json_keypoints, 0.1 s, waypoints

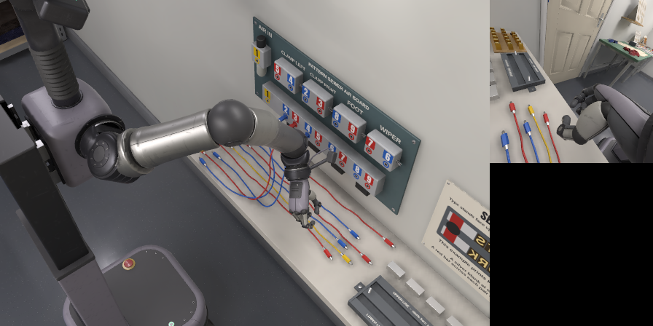R 420 -429 118, 29 -40 -87, -87 -49 -6, 11, tips 14 23 90, 14 56 92, 6 37 62, -9 34 55. Base. Camera -143 -952 1269, 36 52 -77, 80 -60 -4
{"arm": {"points": [384.9, -381.7, 222.5, 432.8, -421.7, 118.9, 406.2, -436.7, 116.9], "thumb": [14.3, 23.0, 90.0], "index": [14.3, 55.8, 92.0], "middle": [5.6, 36.8, 61.9], "ring": [-8.5, 33.8, 55.2]}, "base": [0.0, 0.0, 0.000]}

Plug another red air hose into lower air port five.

{"arm": {"points": [404.8, -384.2, 153.8, 435.7, -441.2, 51.6, 406.2, -448.6, 51.4], "thumb": [13.3, 24.2, 90.3], "index": [13.7, 56.1, 91.9], "middle": [5.6, 36.3, 61.0], "ring": [-8.6, 33.8, 55.0]}, "base": [-0.4, 0.0, 0.000]}
